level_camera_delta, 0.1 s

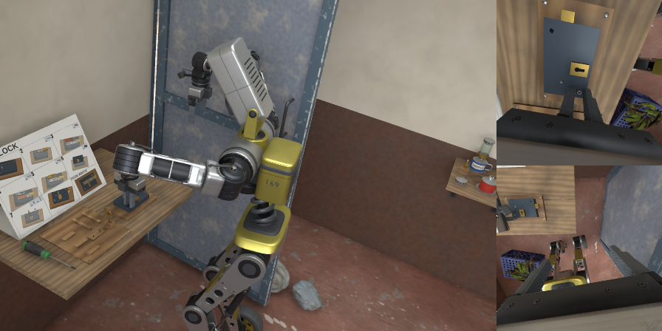R -74 853 1693, 0 100 0, 28 0 96, 110. L -280 1137 1462, 0 100 0, 85 0 -52, 16. Base. Camera 2005, 8 53 85, 99 -14 0

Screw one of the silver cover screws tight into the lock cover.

R500500500 L500500500500495500500
